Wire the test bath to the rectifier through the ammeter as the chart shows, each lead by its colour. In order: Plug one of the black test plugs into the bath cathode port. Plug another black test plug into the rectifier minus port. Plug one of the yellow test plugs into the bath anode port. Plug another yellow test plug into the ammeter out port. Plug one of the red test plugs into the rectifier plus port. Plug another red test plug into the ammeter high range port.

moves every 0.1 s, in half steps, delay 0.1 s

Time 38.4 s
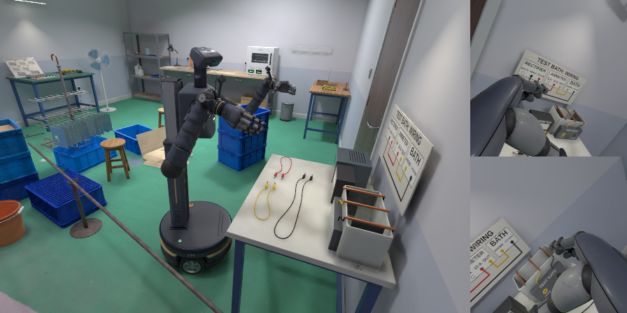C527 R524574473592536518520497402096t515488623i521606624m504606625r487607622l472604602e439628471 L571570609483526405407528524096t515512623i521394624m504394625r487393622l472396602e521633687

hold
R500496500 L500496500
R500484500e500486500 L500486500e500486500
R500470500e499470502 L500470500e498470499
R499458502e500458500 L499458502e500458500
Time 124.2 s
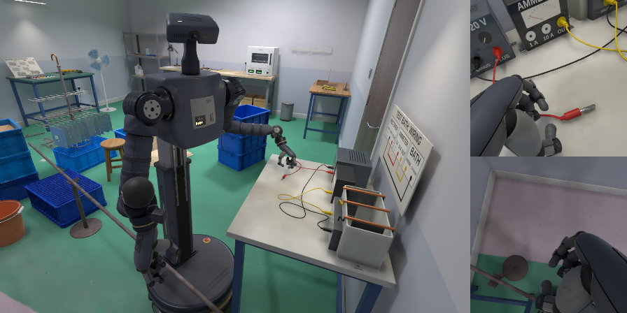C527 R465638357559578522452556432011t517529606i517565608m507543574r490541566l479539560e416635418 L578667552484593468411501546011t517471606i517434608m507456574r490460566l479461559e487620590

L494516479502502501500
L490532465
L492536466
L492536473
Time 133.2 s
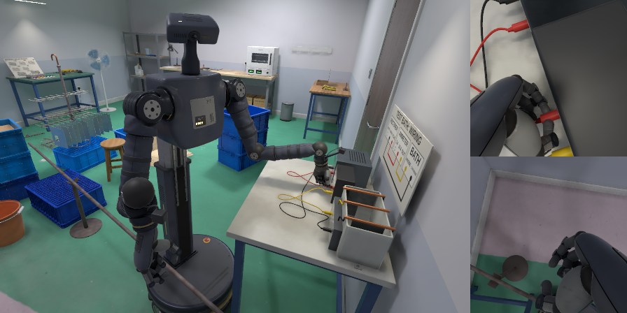C527 R466638356559578522452556432011t517529606i517565608m507543574r490541566l479539560e416635418 L623669505520581445474450417002t517465605i519442607m507454563r490457555l478458550e532635534

L499498502t500504500i500497499
L488482514t500505500i499497500e493502517
L475464527t499512501i498487500m500501505r500500503l501502502
L466450537t500511500i498486500m500501506r500501504l501502505
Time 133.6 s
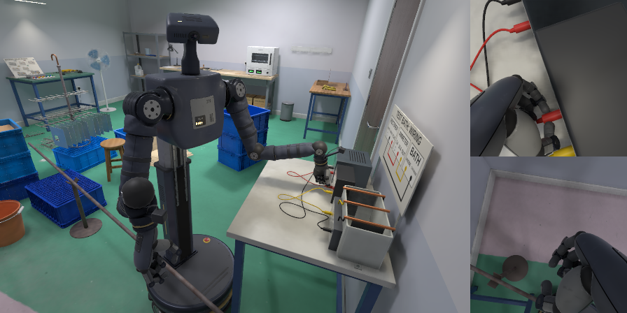C527 R466638356559578522452556432011t517529606i517565608m507543574r490541566l479539560e416635418 L622666507520581445474450417009t516470605i518438607m507454563r490457555l478458550e530635537

L459442544t500509501m500500506r500503507l501501504
L453438553m499500506r500502504l501501506
L450438558i500499500m499501505r500500502
L447438561m500501504r500500502l500501504
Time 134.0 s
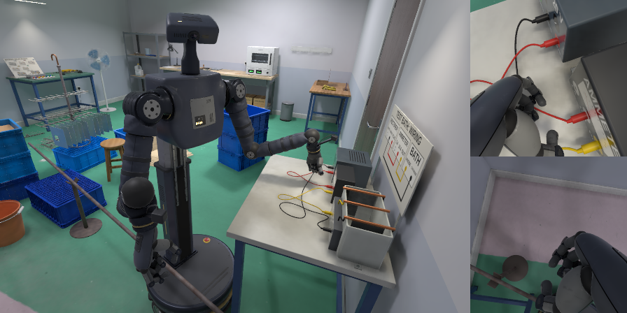C527 R465638356559578522452556432011t517529606i517565608m507543574r490541566l479539560e416635418 L612653517520581445474450417025t516481607i516425607m506455571r490459562l479461556e525637544

L447438561l500500502e481500543
L449438559500500500500m500500501r500500502e487494556
L452440557m500500501r500500502e495472616
L460450550e499452643
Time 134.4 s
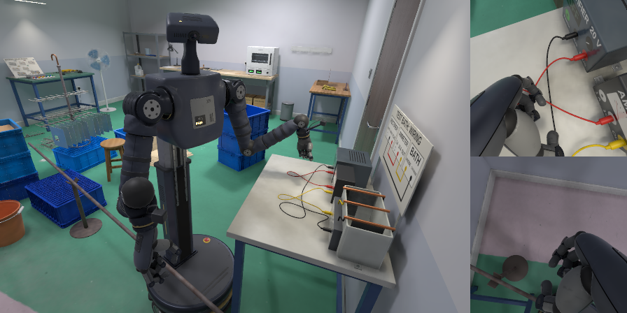C527 R465638356559578522452556432011t517529606i517565608m507543574r490541566l479539560e416635418 L601639530521581445474450417025t516481607i516425607m506456574r490459564l478461559e522634559

L467462538499502502500e499452614
L482478519r500501501e499472559
Le499490519
L501500498
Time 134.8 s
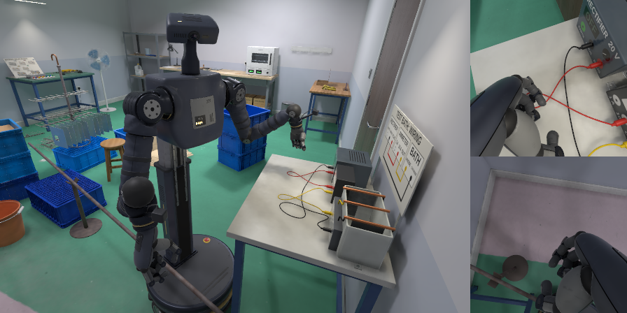C527 R465638357559578522452556432011t517529606i517565608m507543574r490541566l479539560e416635418 L595633537521581445474450417025t516481607i516425607m506456574r490459566l479461559e521628575

hold
hold
hold
L499500502
